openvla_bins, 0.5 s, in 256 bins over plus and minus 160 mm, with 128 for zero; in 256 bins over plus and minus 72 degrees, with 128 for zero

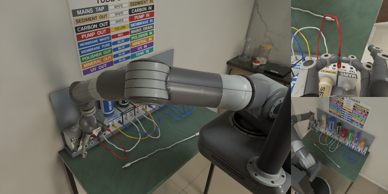R -224 197 984, 6 78 63, -71 48 -52, 0, tips 0 -12 159, 30 94 176, 0 9 160, -30 103 174. Base. Camera 1715, 0 -84 -55

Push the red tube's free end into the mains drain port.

93 161 168 134 127 124 0 128 129 128 128 128 128 128 128 128 128 128 128 128 128 128
